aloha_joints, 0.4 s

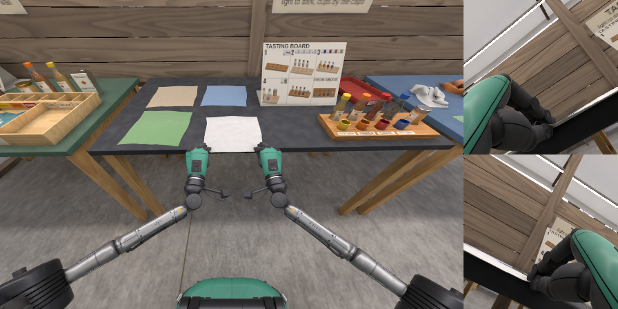R joints 20 32 -46 96 -90 -39 125, 590 -103 9, 89 19 -42, 42 -1 91, 0, tips 14 43 125, 23 48 125, 7 50 127, -10 40 58, -22 41 53. L joints 27 33 -56 96 -81 -53 114, 588 99 11, 91 -4 -41, -41 0 -91, 0, tips 16 -41 125, 25 -47 125, 7 -47 126, -10 -41 58, -21 -40 53. Torso joints 219. Base. Head 0 38. Camera 153 0 448, 68 0 -73, 0 -100 0
[0.474, 0.568, -0.986, 1.681, -1.408, -0.920, 1.984, 0.00, 0.016, -0.041, 0.125, 0.025, -0.047, 0.125, 0.007, -0.047, 0.126, -0.010, -0.041, 0.058, -0.021, -0.040, 0.053, 0.357, 0.558, -0.801, 1.682, -1.577, -0.681, 2.177, 0.00, 0.014, 0.043, 0.125, 0.023, 0.048, 0.125, 0.007, 0.050, 0.127, -0.010, 0.040, 0.058, -0.022, 0.041, 0.053, 0.219, 0.000, 0.000, 0.000, 0.001, 0.665]

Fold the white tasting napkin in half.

[0.460, 0.584, -0.970, 1.734, -1.350, -0.909, 1.921, 0.00, 0.019, -0.074, 0.108, 0.018, -0.032, 0.117, 0.004, -0.031, 0.116, -0.011, -0.042, 0.056, -0.021, -0.040, 0.052, 0.340, 0.564, -0.782, 1.727, -1.518, -0.661, 2.103, 0.00, 0.019, 0.078, 0.108, 0.018, 0.032, 0.117, 0.004, 0.032, 0.115, -0.010, 0.042, 0.056, -0.022, 0.042, 0.051, 0.219, 0.000, 0.000, 0.000, 0.001, 0.665]
